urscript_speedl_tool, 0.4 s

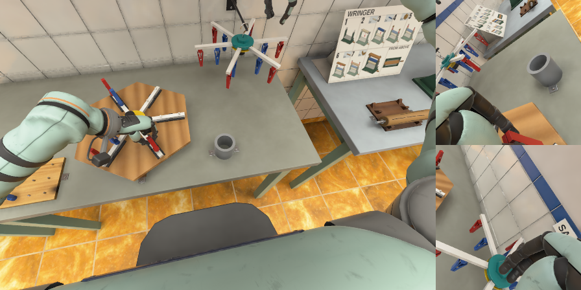R 157 236 513, 0 100 0, -71 0 70, 26, tips 13 20 105, 18 59 105, 3 59 105. L -180 423 244, 2 100 2, -74 3 -67, 1, tips 13 -28 104, 13 -48 105, 5 -37 53. Base. Camera 588, 1 88 48, 100 -2 0

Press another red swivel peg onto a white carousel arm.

speedl(in_tool([0.000, 0.000, 0.000, 0.00, 0.00, 0.00]), a=5) # right
rq_move(173) # right
set_thumb([0.000, 0.000, 0.000]) # right
set_index([0.000, 0.000, 0.000]) # right
set_middle([0.000, 0.000, 0.000]) # right
speedl(in_tool([0.000, 0.000, 0.012, -0.02, 0.01, 0.00]), a=5) # left
rq_move(254) # left
set_thumb([0.000, 0.000, 0.000]) # left
set_index([0.000, 0.000, 0.000]) # left
set_middle([0.000, 0.000, 0.000]) # left
set_base([0.000, 0.000, 0.000])
